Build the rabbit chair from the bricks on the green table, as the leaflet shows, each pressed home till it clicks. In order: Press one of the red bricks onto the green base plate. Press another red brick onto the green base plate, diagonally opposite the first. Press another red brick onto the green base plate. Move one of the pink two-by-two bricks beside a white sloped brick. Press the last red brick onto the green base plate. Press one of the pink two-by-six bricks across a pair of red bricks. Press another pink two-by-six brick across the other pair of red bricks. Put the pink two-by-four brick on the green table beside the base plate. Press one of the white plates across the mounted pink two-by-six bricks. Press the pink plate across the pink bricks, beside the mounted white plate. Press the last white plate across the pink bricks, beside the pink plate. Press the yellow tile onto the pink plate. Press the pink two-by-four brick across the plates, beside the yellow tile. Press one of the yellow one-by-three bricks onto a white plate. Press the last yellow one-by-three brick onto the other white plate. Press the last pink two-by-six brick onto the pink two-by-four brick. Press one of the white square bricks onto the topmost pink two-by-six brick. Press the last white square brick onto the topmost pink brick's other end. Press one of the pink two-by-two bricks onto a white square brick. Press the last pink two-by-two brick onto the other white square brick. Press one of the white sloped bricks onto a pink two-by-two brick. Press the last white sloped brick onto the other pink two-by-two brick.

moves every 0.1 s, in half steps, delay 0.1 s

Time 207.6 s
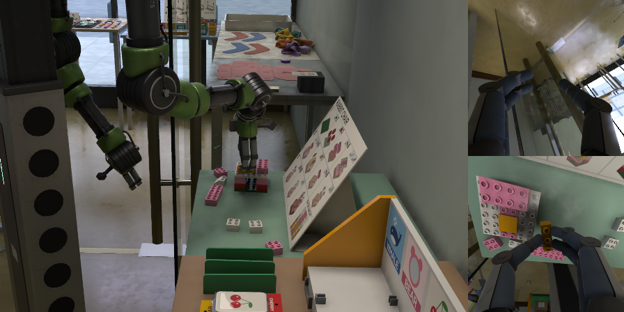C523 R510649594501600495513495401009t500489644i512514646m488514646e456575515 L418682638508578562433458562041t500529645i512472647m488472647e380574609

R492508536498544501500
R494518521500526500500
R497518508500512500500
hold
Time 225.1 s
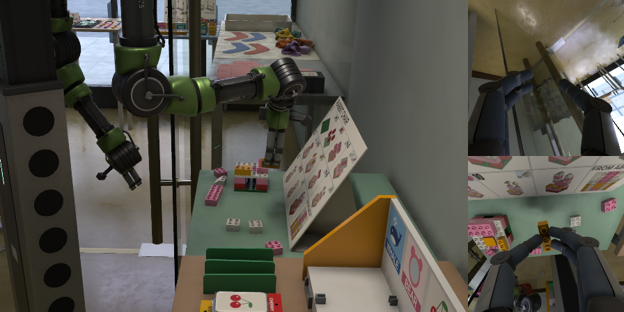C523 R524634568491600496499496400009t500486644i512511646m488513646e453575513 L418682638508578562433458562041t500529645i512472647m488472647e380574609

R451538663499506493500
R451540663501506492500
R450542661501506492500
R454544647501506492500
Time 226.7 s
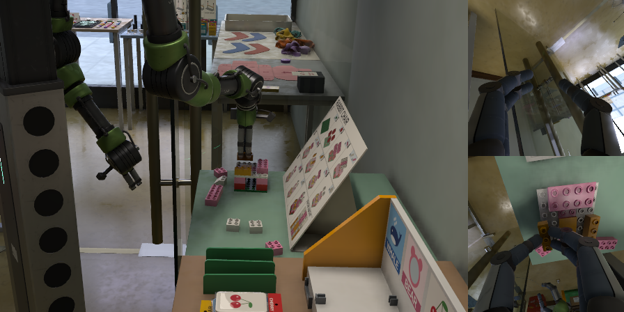C523 R510651619500600494490494401009t500486644i512511646m488513646e466573532 L418682638508578562433458562041t500529645i512472647m488472647e380574609

R495502494499512496500
R496504495499510496500
R497508497
R499510498
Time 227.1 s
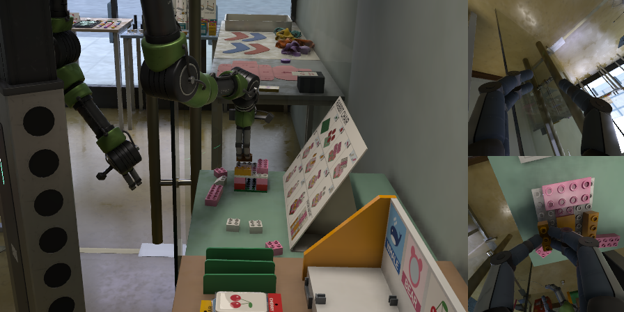C523 R509652618502600494484494401009t500486644i512511646m488513646e465573531 L418682638508578562433458562041t500529645i512472647m488472647e380574609

R500508500
R501504502
hold
R501500502
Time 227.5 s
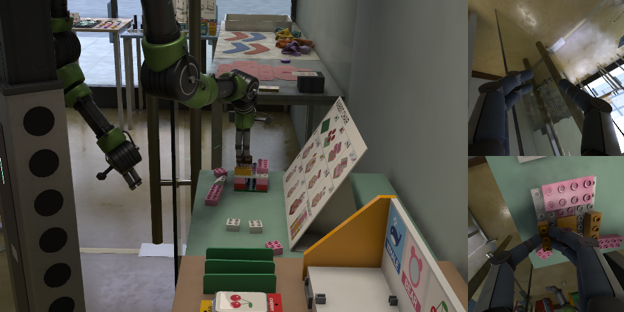C523 R510653618502600494484494401009t500486644i512511646m488513646e465573532 L418682638508578562433458562041t500529645i512472647m488472647e380574609

hold
R500506500
R497512497
R496518493
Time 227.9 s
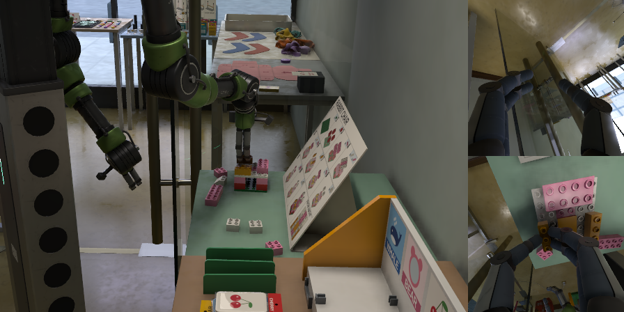C523 R510653619502600494484494401009t500486644i512511646m488513646e466573532 L418682638508578562433458562041t500529645i512472647m488472647e380574609

R495522491
R496522493
R496520493498500501500
R496514493t500532480i500475487m500475487
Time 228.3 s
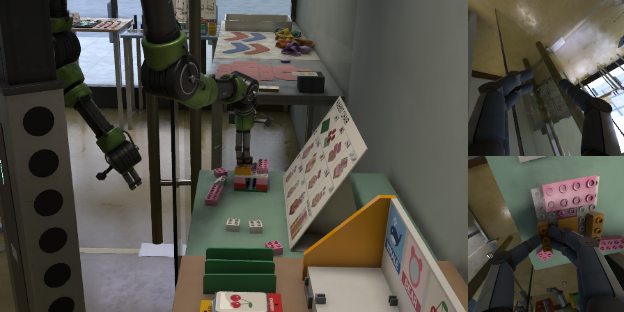C523 R510654619502600494484495401009t500486644i512511645m488513646e466573532 L418682638508578562433458562041t500529645i512472647m488472647e380574609

R496506495
R496502495
hold
hold
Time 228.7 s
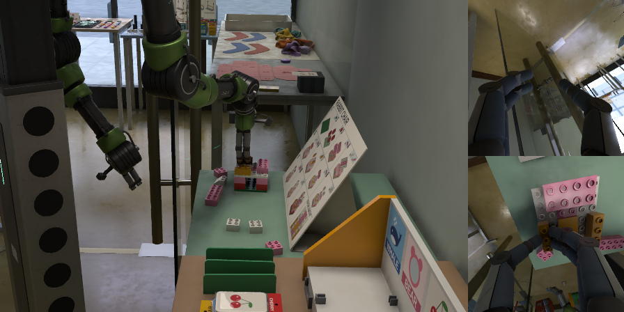C523 R510654619502600494484494401009t500487644i512512646m488514646e466573532 L418682638508578562433458562041t500529645i512472647m488472647e380574609

hold
R496500495t500524487i500480491m500480491
Rt500509497i500493498m500493498
R499498496t500499500i500501500m500501500
Rt500498500i500502500m500502500
hold
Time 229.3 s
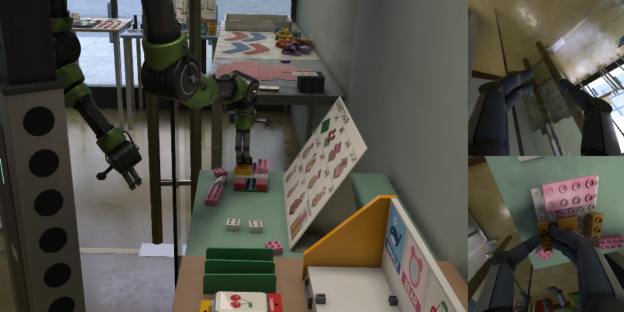C523 R510654619502600493484494401011t500485644i512513646m488515646e466573532 L418682638508578562433458562041t500529645i512472647m488472647e380574609

R497496497
R497480497
R495464494t500497500i500504500m500504500
R486452481504500502500t500485500i500515500m500513500
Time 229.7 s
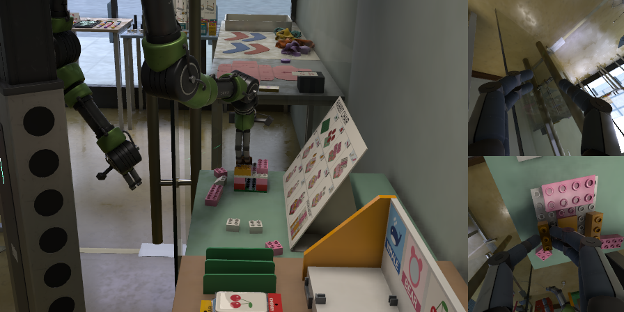C523 R509653618501600493484493401015t500483644i512514646m488516646e465573532 L418682638508578562433458562041t500529645i512472647m488472647e380574609

R470454460507500502500t500477501i500523500m500521500
R448474426510500502500t500473501i500528500m500526500
R429498398510500502500
R419528377508502501500t500490500i500512500m500512500
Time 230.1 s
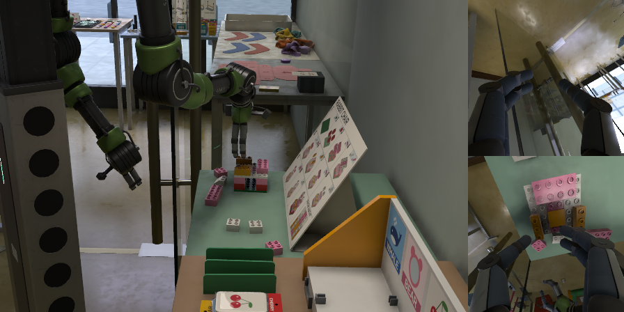C523 R504646611501600497484497401060t500460645i512537647m488538647e458575519 L418682638508578562433458562041t500529645i512472647m488472647e380574609

R419550372
R430564381503504500500t500499500
R443568399
R459560429
